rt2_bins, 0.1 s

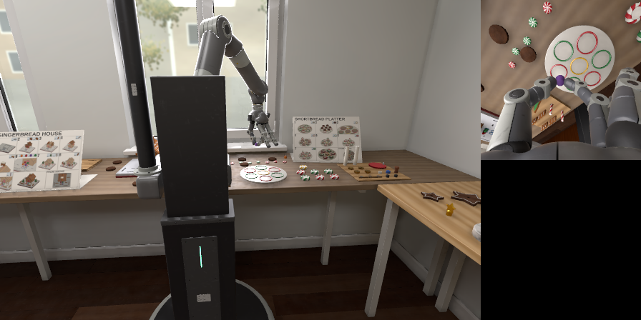R 477 -278 174, -2 1 -100, -79 -61 1, 12, tips 0 -20 177, 30 112 167, 0 16 179, -30 111 167. Base. Camera -809 -78 505, 94 -8 -32, -9 -100 -1

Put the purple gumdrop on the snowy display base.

0 134 146 128 128 128 130 255 128 128 128 128 128 128 128 128 128 128 128 128 128 128 128
